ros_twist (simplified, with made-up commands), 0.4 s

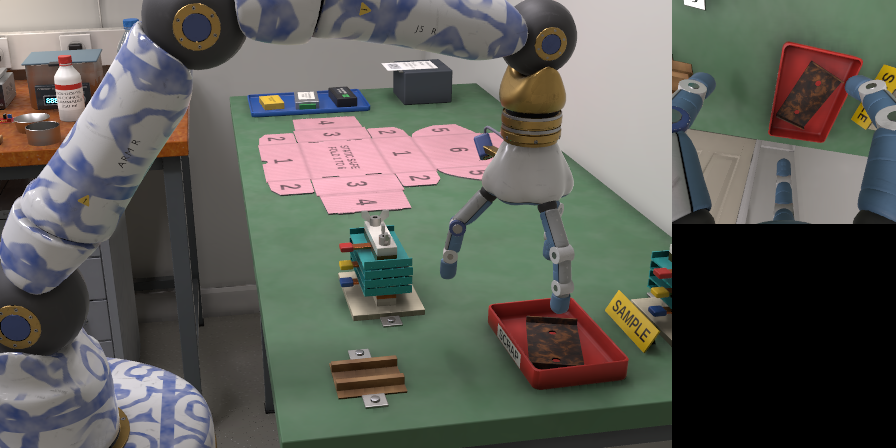R 572 -15 947, 0 0 -100, 95 -30 0, 130, tips 0 -77 146, 62 35 147, -62 35 147. Base. Camera 253 -830 1362, 13 91 -38, 99 -15 -2

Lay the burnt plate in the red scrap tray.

twist: {linear: {x: -0.047, y: 0.002, z: 0.095}, angular: {x: 0.00, y: 0.00, z: 0.00}}
gripper: {position: 0.130}
thumb: {thumb_x: 0.000, thumb_y: 0.000, thumb_z: 0.000}
index: {index_x: 0.000, index_y: 0.000, index_z: 0.000}
middle: {middle_x: 0.000, middle_y: 0.000, middle_z: 0.000}
cmd_vel: {linear: {x: 0.000, y: 0.000}, angular: {z: 0.000}}
